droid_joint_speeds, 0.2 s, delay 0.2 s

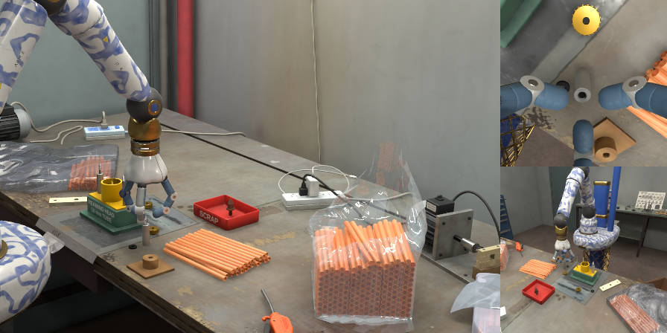R joints -12 30 -7 115 6 36 75, 474 47 61, 0 0 -100, 27 -96 0, 28, tips 0 -22 132, 19 11 132, -19 11 133. Torso joints 480. Base. Camera -387 -1312 718, 61 72 -32, 77 -64 2

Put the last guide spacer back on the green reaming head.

[0.04, 0.28, 0.05, -0.01, 0.06, -0.27, -0.05, 0.80, 0.000, 0.000, 0.000, 0.000, 0.000, 0.000, 0.000, 0.000, 0.000, 0.000, 0.000, 0.000, 0.00]
